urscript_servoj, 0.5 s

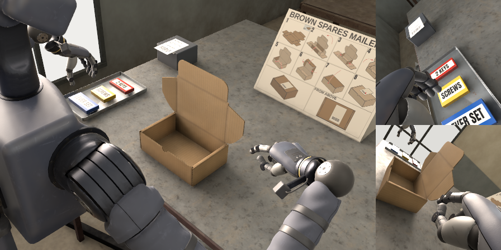R joints 17 46 7 102 102 -86 -53, 477 -287 848, 15 40 -90, 30 85 43, 0, tips 33 78 95, 29 110 122, 5 40 64, -10 37 59, -22 38 55. L joints -24 62 35 129 61 -77 21, 408 418 827, 0 0 -100, -100 -1 0, 63, tips 15 -8 125, 21 -85 125, 4 -86 125, -12 -87 122, -28 -89 109. Torso joints 548. Base. Camera -195 -682 1565, 56 56 -61, 72 -70 1
servoj([0.2966, 0.7992, 0.1249, 1.7776, 1.7874, -1.4964, -0.9226]) # right
rq_move(255) # right
set_thumb([0.033, 0.078, 0.095]) # right
set_index([0.029, 0.110, 0.122]) # right
set_middle([0.005, 0.040, 0.064]) # right
set_ring([-0.010, 0.037, 0.059]) # right
set_little([-0.022, 0.038, 0.055]) # right
servoj([-0.4184, 1.0882, 0.6192, 2.2484, 1.0709, -1.3474, 0.3712]) # left
rq_move(89) # left
set_thumb([0.015, -0.008, 0.125]) # left
set_index([0.021, -0.085, 0.125]) # left
set_middle([0.004, -0.086, 0.125]) # left
set_ring([-0.012, -0.087, 0.122]) # left
set_little([-0.028, -0.089, 0.109]) # left
set_torso([0.548])
set_base([0.000, 0.000, 0.0000])

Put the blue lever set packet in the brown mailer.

servoj([0.2972, 0.7993, 0.1243, 1.7767, 1.7874, -1.4965, -0.9229]) # right
set_thumb([0.033, 0.078, 0.094]) # right
set_ring([-0.010, 0.038, 0.059]) # right
servoj([-0.4917, 0.9730, 0.5420, 2.2422, 0.9439, -1.2393, 0.3085]) # left
rq_move(88) # left
set_index([0.021, -0.085, 0.126]) # left
set_middle([0.004, -0.085, 0.125]) # left
set_base([0.000, 0.000, -0.0001])
